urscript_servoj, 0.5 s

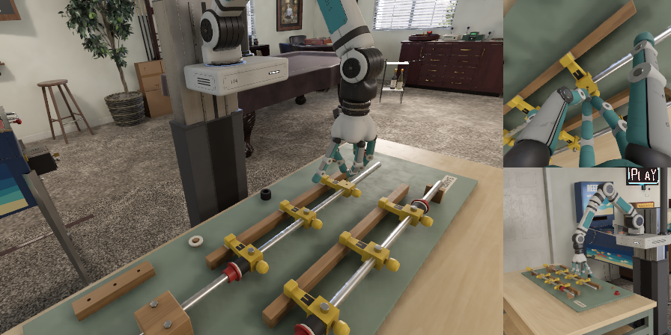R joints 2 40 108 0 32 -2, 565 -17 107, 0 0 -100, 100 0 0, 8, tips 0 -11 147, 100 -32 140, 8 11 147, -7 10 147, -95 -30 143. Torso joints 771. Base. Camera 865 -600 452, -67 58 -47, 67 74 -6
servoj([0.0368, 0.7012, 1.8849, 0.0063, 0.5550, -0.0426])
rq_move(242)
set_thumb([0.000, -0.011, 0.147])
set_index([0.100, -0.032, 0.140])
set_middle([0.008, 0.011, 0.147])
set_ring([-0.007, 0.010, 0.147])
set_little([-0.095, -0.030, 0.143])
set_torso([0.771])
set_base([0.000, 0.000, 0.0000])

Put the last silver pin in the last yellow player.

servoj([0.0405, 0.7023, 1.8846, 0.0063, 0.5544, -0.0462])
rq_move(255)
set_thumb([0.000, 0.000, 0.141])
set_index([0.101, -0.032, 0.140])
set_middle([0.001, 0.000, 0.140])
set_ring([0.001, 0.004, 0.142])
set_little([-0.099, -0.032, 0.140])
set_base([0.000, 0.000, -0.0001])
